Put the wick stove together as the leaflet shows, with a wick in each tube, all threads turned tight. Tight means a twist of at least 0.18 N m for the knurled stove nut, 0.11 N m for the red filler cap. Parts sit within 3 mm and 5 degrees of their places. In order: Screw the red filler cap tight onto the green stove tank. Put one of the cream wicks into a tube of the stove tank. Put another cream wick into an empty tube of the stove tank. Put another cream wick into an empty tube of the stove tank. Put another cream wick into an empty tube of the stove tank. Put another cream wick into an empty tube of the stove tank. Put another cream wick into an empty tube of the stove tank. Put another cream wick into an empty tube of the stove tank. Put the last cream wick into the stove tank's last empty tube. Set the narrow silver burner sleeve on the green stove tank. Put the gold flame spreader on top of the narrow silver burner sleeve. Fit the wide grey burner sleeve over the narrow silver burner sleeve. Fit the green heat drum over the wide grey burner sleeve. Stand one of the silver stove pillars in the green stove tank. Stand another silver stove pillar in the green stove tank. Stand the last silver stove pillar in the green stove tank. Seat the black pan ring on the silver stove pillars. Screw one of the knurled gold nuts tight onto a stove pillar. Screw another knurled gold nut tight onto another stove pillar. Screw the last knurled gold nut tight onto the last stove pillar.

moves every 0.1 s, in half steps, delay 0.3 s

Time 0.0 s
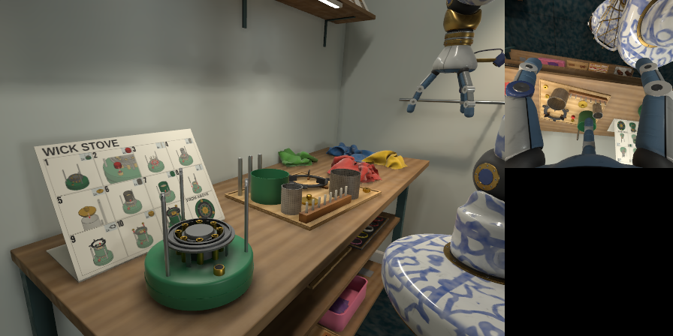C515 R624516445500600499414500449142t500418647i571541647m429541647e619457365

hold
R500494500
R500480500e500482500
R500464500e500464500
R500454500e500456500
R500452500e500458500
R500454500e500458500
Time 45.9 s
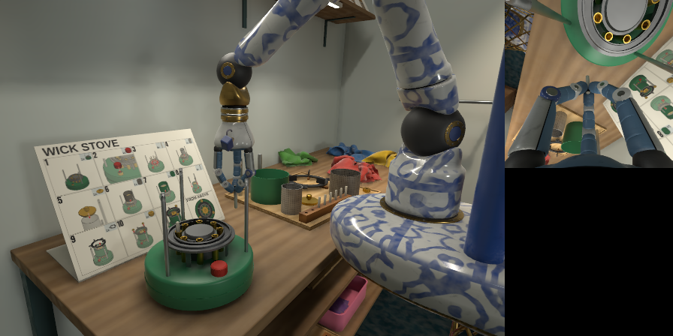C515 R489558413500600501419500558004t500489646i507504647m491505646e553449395

R447492416498498501500
R451498421498498501500e471526462
R457504434498498501500
R472510455
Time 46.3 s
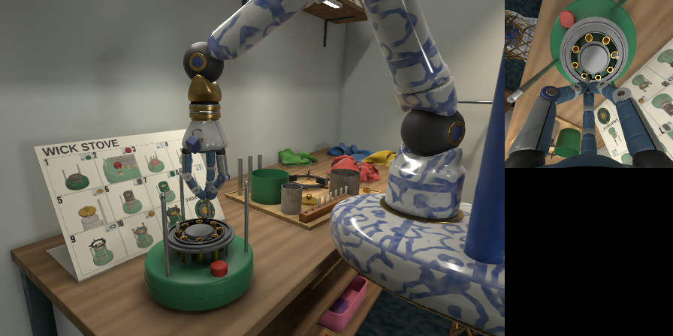C515 R476556395501600501418500557004t500489646i507504647m491505646e546454388

R486514478
R494510492
hold
hold
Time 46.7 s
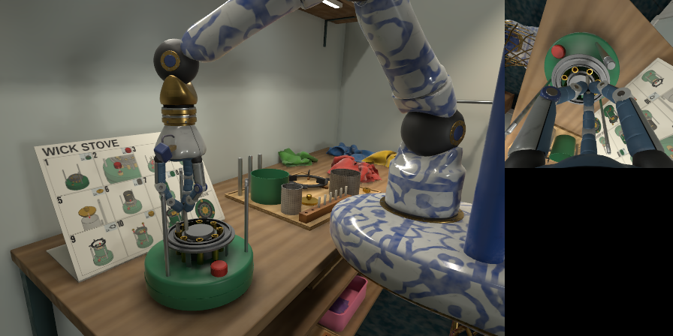C515 R469558385501600500417501556004t500489646i507504647m491505646e541459382

hold
hold
R498506501
R498510501
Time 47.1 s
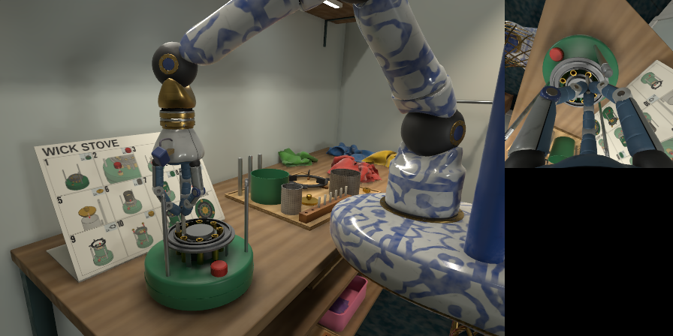C515 R469559384500600500417500556004t500489646i507504647m491505646e541459382

R499514503
R501516502
R502518499
R502520499
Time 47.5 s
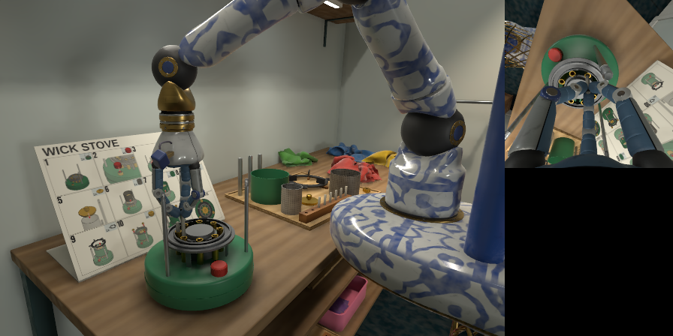C515 R468561384500600500417500556004t500489646i507504647m491505646e540460382

R503522501
R501524502
R500524500
R500522500
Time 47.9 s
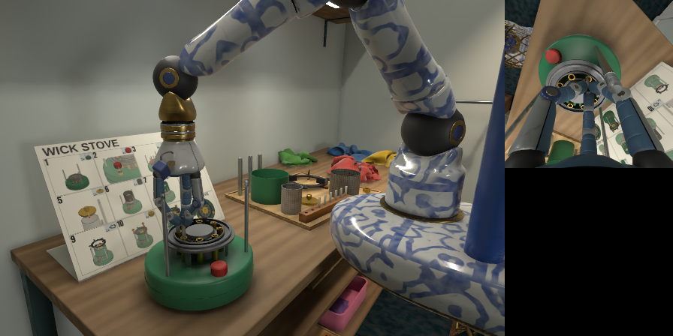C515 R469565384500600500417500556004t500489646i507504647m491505646e539461382

R500512500
hold
hold
Rt500503499i496497497m505498498
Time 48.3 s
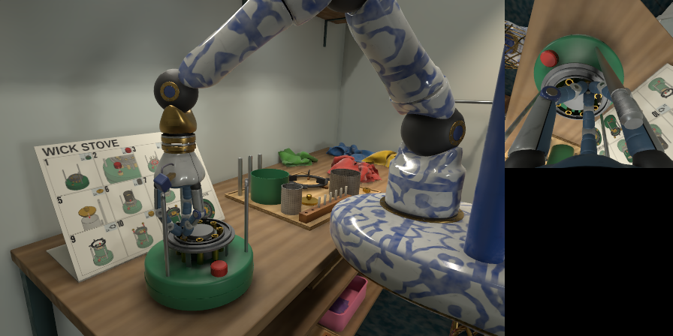C515 R469569384500600500417500556004t500489646i507504647m491505646e537463381

R502498499t500501499i499499499m502499499
R502496499t500499500i501500500m499500500
R500492500t500499500i501501500m499501500
R500482500t500498500i501501500m498501500
R502474504t500498500i502501500m498501500
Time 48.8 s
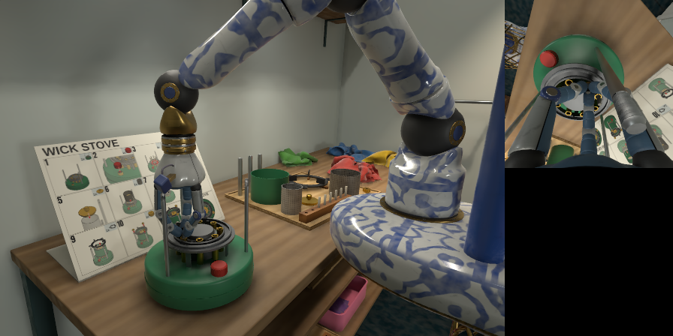C515 R469569384500600500417500556005t500489646i508504647m491505646e537463381

R512472519t500494500i506504500m495503500
R523474538t500494500i508505500m494504500
R538482560
R550492577m496502500
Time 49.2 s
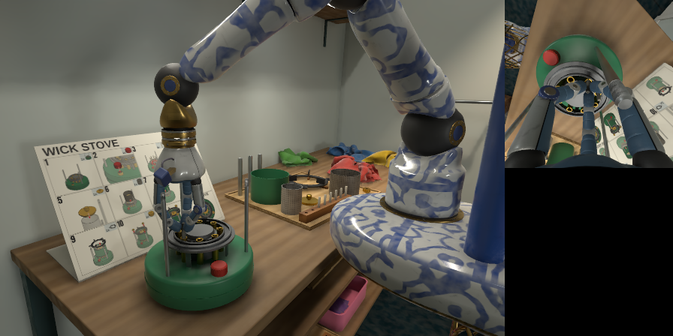C515 R469565385500600500417500556009t500486646i510505647m489506646e540460383

R558500586502500499500
R560504590t500499501e530476531
R562506591
R565508587
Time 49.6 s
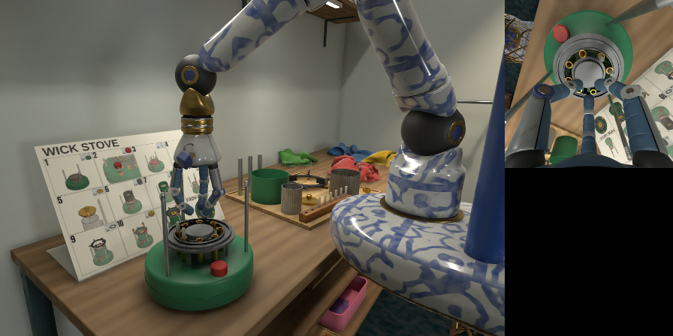C515 R478562399500600500417500556023t500481646i517510647m483509646e546453390

R567510587
R568512584
R570514583502500499500
R572514583
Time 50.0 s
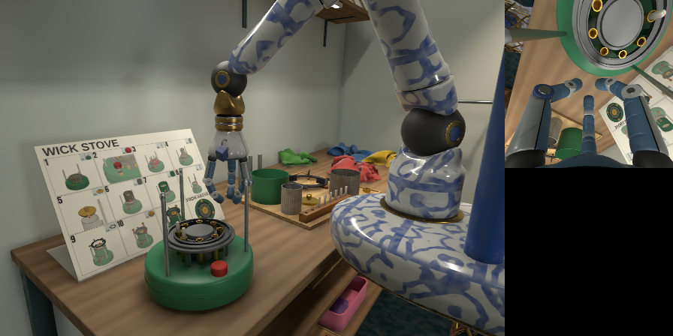C515 R493564418500600500417500556024t500480647i517510647m483510646e553449398

R575514579
R578514576
R579514575
R581516572502502499500
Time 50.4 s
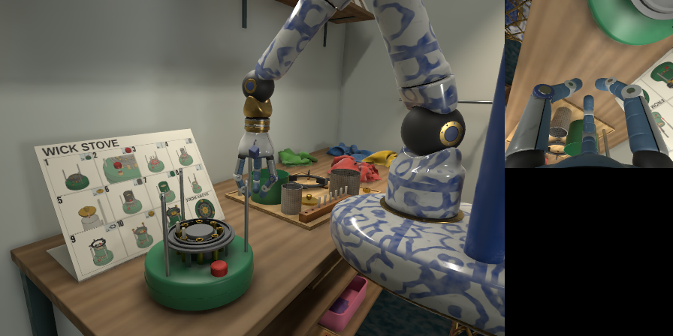C515 R508567436500600500417500556024t500480647i517510647m483510646e558446406

R583518569e507500527
R585518568
R585518566
R585520566
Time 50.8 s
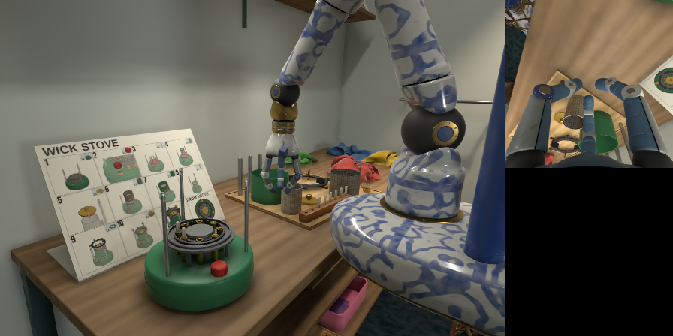C515 R526571451499600500418500557024t500480647i517510647m483510646e561445413

R580524560
R570526553
R551524539
R531520522
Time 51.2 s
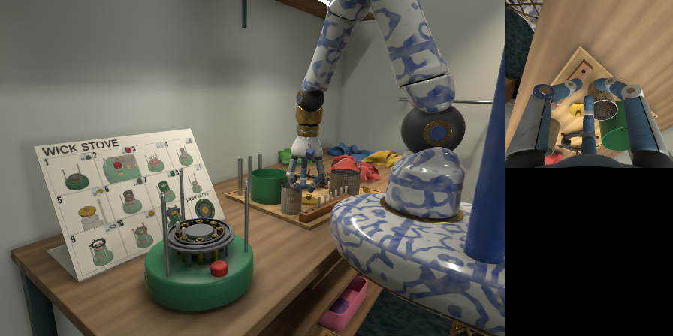C515 R545575465499600499418500557024t500480647i517510647m483510646e563447423

R515512509
hold
hold
hold
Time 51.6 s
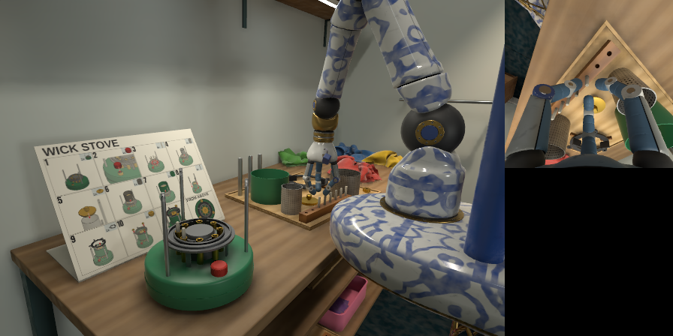C515 R554580472499600499418500557024t500480647i517510647m483510646e562449429

hold
R500512500502502499500t500506500i496497500m504498500
R498524501
R499526503t500506500i495497500m504498500
R499520503t500506500i495498500m504498500
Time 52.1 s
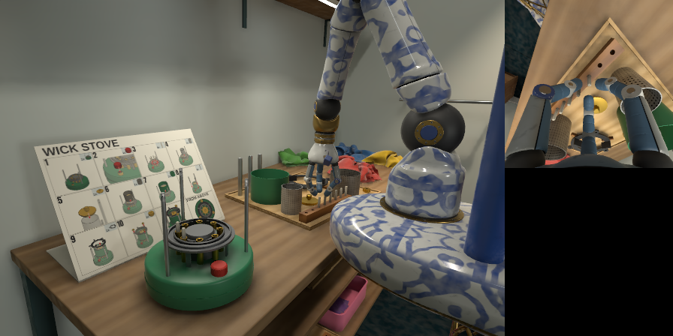C515 R554581472500600500418500557023t500481647i517510647m483509646e561449430

R500512500t500506500i495498500m504498500
Rt500506500i495497500m504498500
Rt500506500i495497500m504498500
Rt500503500i495497500m505498500
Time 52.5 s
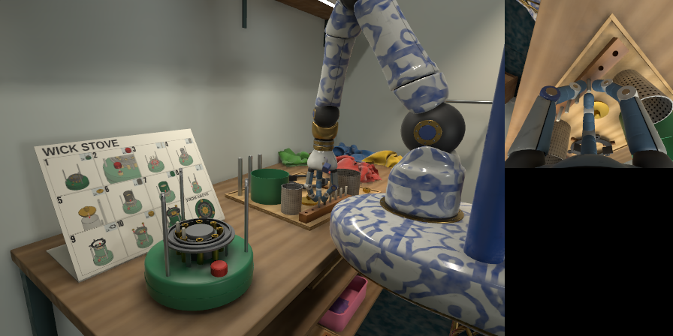C515 R554585473500600500418500557009t500489647i511507647m488507647e559451433

Rt500503498i496498498m503498498
R500498500t500506496i492495495m507496496
R500488500t500507496i492495494m507496495
R500474500
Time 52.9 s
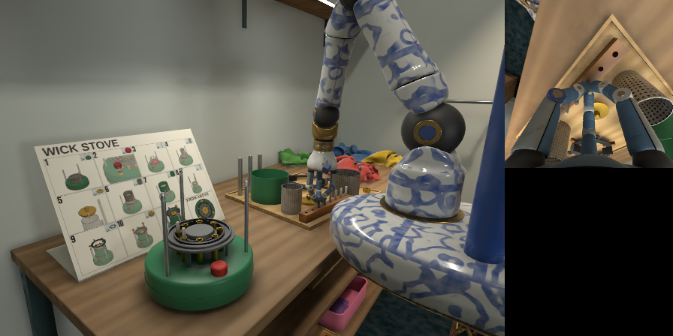C515 R554585473500600501418500557004t500492648i509505648m490506648e559451433

R500464500t500506497
R499458498
R486458488
R469462474
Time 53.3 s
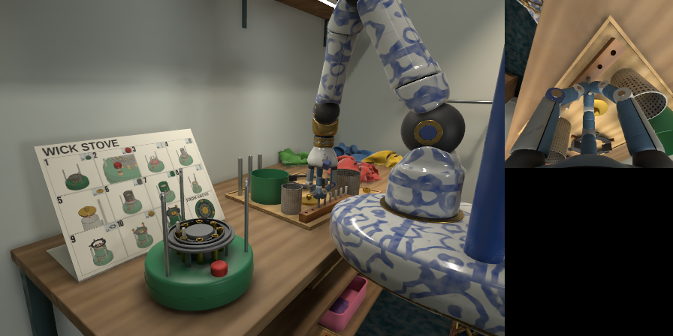C515 R554580473500600501418499557003t500493647i508505647m490505646e562449429

R449466456
R433468444
R426470438
R424474434
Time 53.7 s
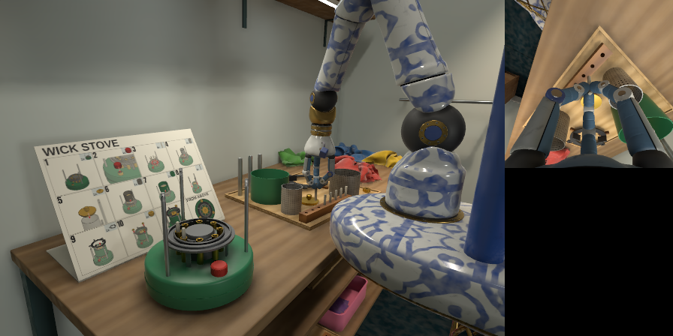C515 R548572467500600501418499557003t500493647i508505647m490505646e566445420

R424478432
R422480433e491500469
R422482433e483502470
R424482432e483504475
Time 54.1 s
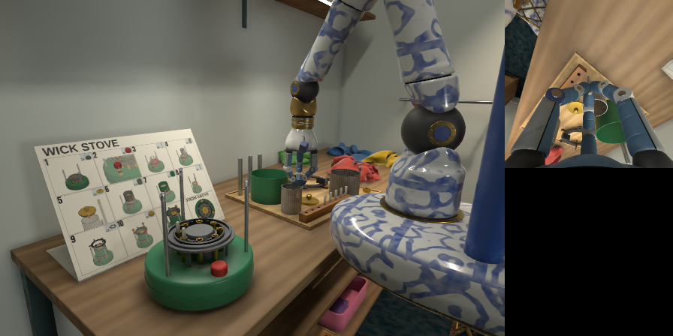C515 R532566454501600501418500558003t500493647i508505647m490505646e567443412

R424482432
R423484435
R423486435498500501500
R424486432
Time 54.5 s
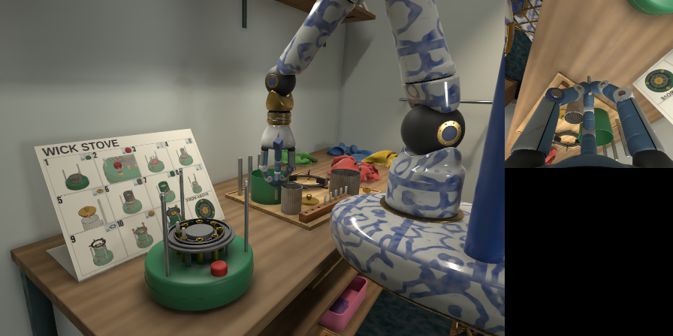C515 R514562439501600502418500558003t500493647i508505647m490505646e563444406

R422486433
R423486435
R422486433
R424488432496500502500
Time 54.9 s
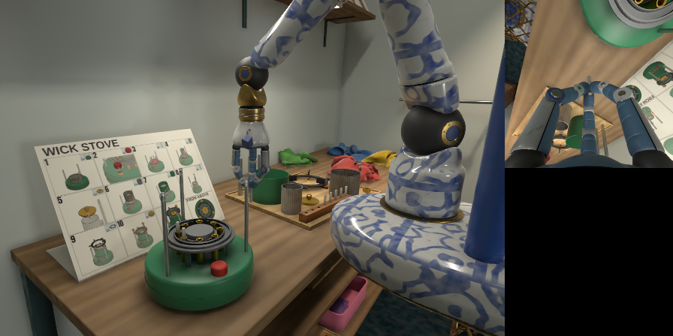C515 R497559425501600502418500558003t500493647i508505647m490505646e556447400

R424490432e458528468
R423492437
R431498440
R441504449
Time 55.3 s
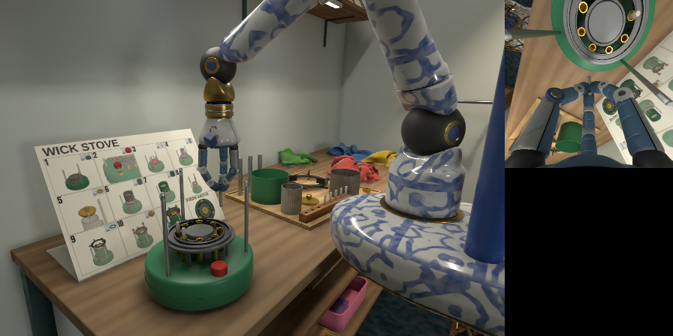C515 R480556411501600501418501558003t500493647i508505647m490505646e547452394

R461510469
R480514483
R492510492
R497504499
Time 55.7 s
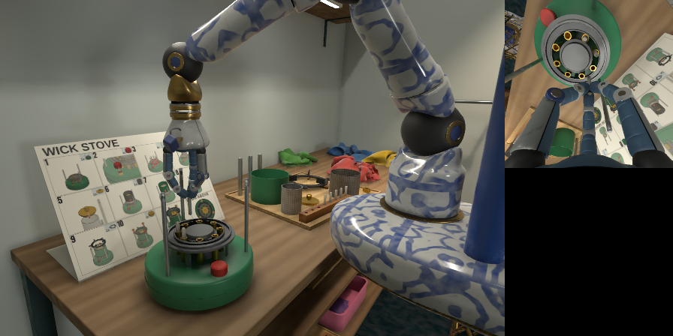C515 R467557400501600501418501558003t500493647i508505647m490505646e539459389

hold
hold
hold
hold
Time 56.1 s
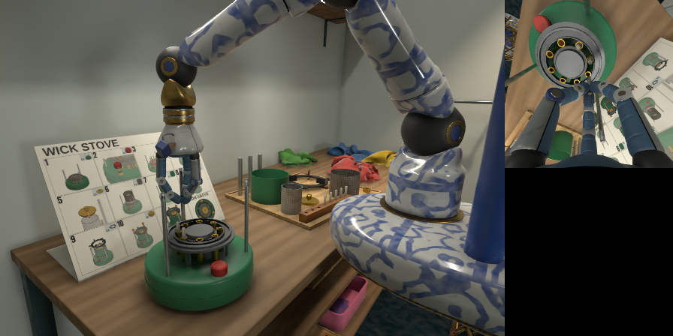C515 R466559399500600500418500558003t500493647i508505647m490505646e538460389

R504504498
R505510496
R503512497
R502516499
R502518499
R502520499
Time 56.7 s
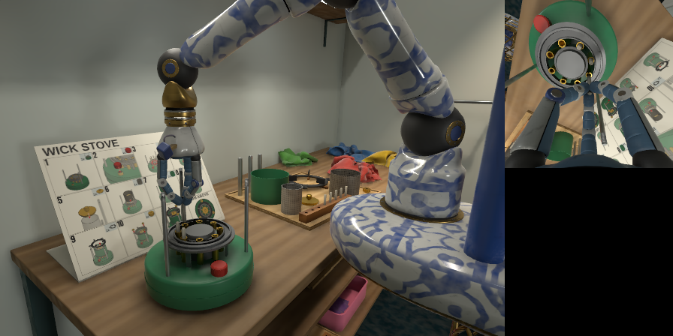C515 R467560399500600500418500558003t500493647i508505647m490505646e538460388

R502522499
R500526500
R500524500
R500520500
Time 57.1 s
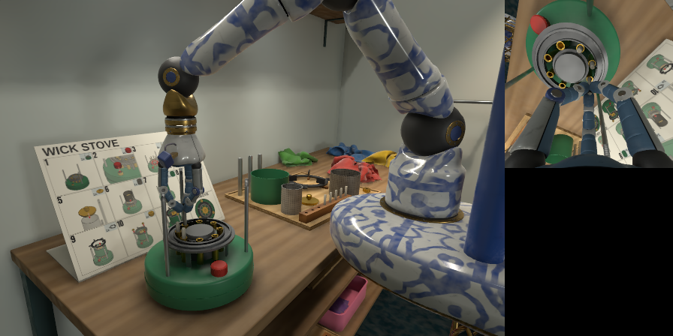C515 R467564398500600500418500558003t500493647i508505647m490505646e537461388

R500512500
hold
hold
hold
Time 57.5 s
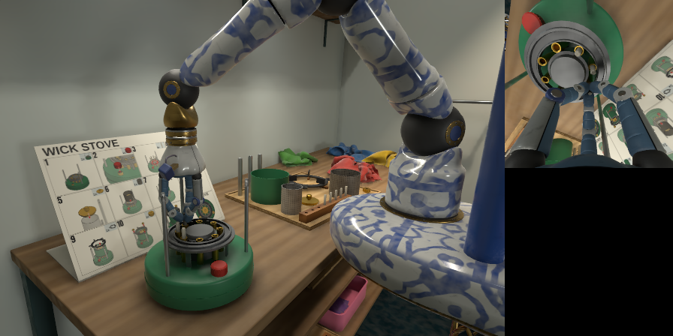C515 R467569398500600500418500558003t500493647i508505647m490505646e535463388

Rt500503498i496498498m504498498
R500498500t500501500i499500500m501500500
R500496500t500499500i501500500m499500500
R500492500t500498500i501501500m498501500
R502482499t500498499i502501499
R503474503t500497500i502501500m498502500
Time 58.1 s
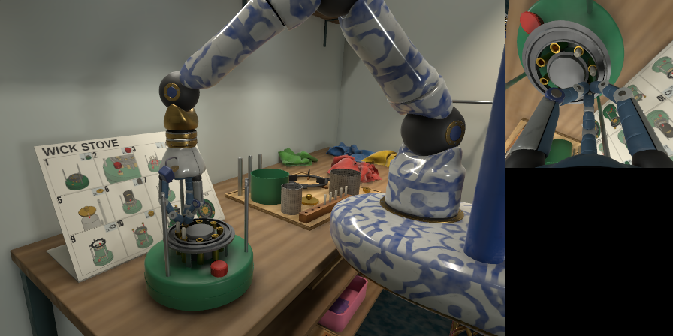C515 R467569398500600500418500558005t500492647i509506647m490506647e535463388

R516472513t500491500i507504500m493504500
R531474528t500490500i507504500
R553482547m496502500
R570492562
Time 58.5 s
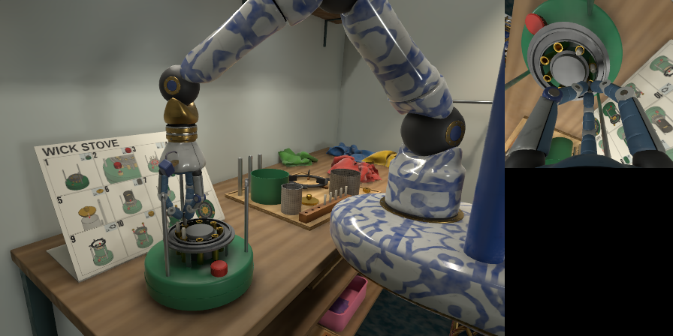C515 R468565399500600500418500558010t500489647i511507647m488507647e538460389

R577500569t500499500
R581504572502500499500
R582506572
R582508570e538478523
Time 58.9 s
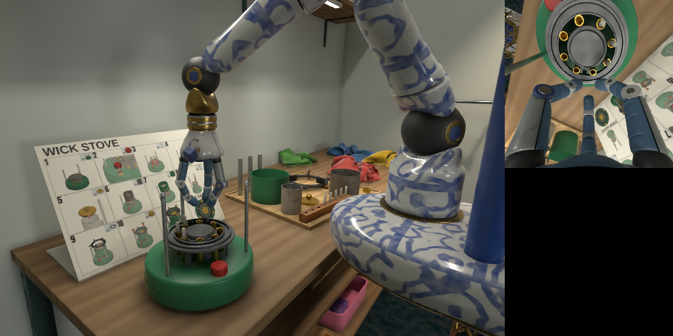C515 R480562409500600500418500558024t500480647i517510647m483510647e547452395

R581512572
R581512572
R581512572
R580514570
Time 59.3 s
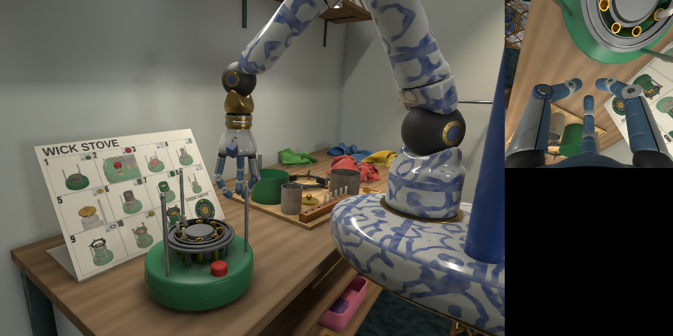C515 R498564425499600500418499557025t500480647i517510647m483510647e556447401

R582514572
R581514572
R581516572
R581516572502502499500
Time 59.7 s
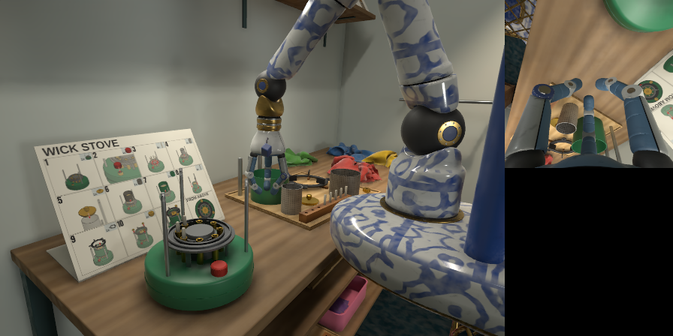C515 R516567440500600500418500558025t500480647i517510647m483510647e562445408

R580516570
R582518572
R581520572
R578522571
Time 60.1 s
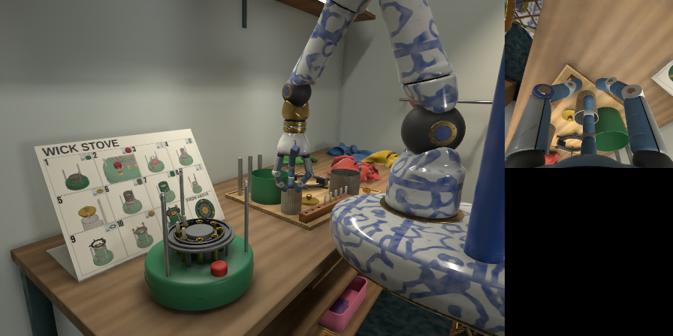C515 R534570455499600500419500558025t500480647i517510647m483510647e565444416

R573524565
R565524557e491516545
R548524541
R528522525
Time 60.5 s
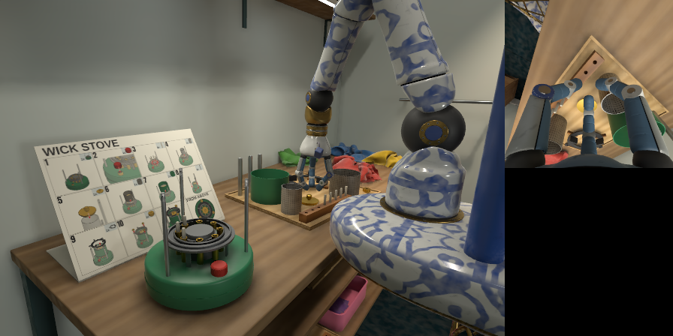C515 R551575470499600499419500558025t500480647i517510647m483510647e565447426

R514512512
hold
hold
hold
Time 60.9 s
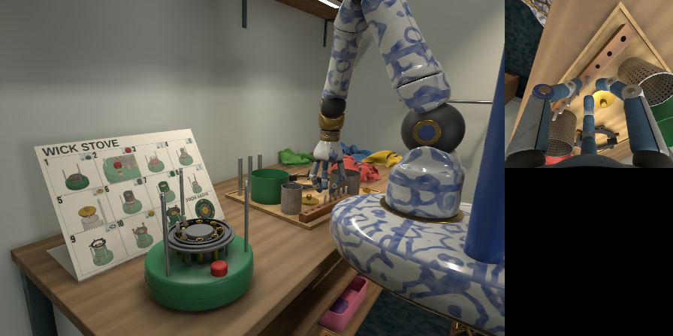C515 R560580478499600499419500558025t500480647i517510647m483510647e564449433

hold
R498512501t500505500i495497500m504498500
R498524501
R496526502t500505500m504498500
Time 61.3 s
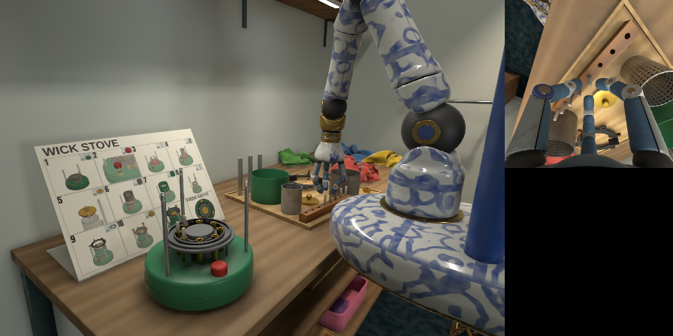C515 R560580478500600500419500558025t500480647i517510647m483510647e564449433

R497522499502500499500t500505500i495497500m505497500
Rt500505500i495497500
R500502500t500505500i495497500m505497500
Rt500505500i495497500m505497500
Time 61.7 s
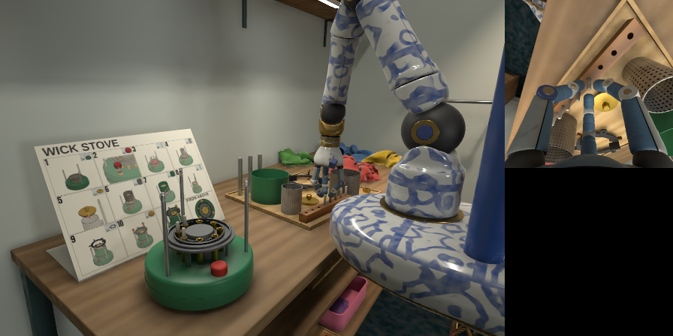C515 R560585478500600500419500558015t500485647i513508647m486508647e561452437

Rt500505500i495497500m505497500
Rt500502499i497498498m503498498
R500498500t500505497i492495495m507496495
R500488500t500506496i492495494m508496494
